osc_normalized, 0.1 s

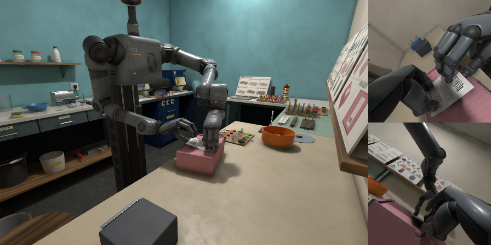R 508 -98 926, 80 21 -56, 54 14 83, 30, tips 17 21 123, 25 67 124, 6 67 124, -14 66 121. L 589 -86 912, 5 1 -100, -27 96 0, 31, tips 17 -22 124, 26 -69 125, 6 -70 124, -15 -71 121. Base. Camera 902 -670 1204, -58 76 -30, 80 60 -1

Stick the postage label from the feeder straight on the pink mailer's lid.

[0.000, 0.000, 0.000, 0.000, 0.000, 0.000, 0.29, 0.000, 0.000, 0.000, 0.000, 0.000, 0.000, 0.000, 0.000, 0.000, 0.000, 0.000, 0.000, 0.000, 0.000, 0.000, 0.000, 0.000, 0.000, 0.37, 0.000, 0.000, 0.000, 0.000, 0.000, 0.000, 0.000, 0.000, 0.000, 0.000, 0.000, 0.000, 0.000, 0.000, 0.000]
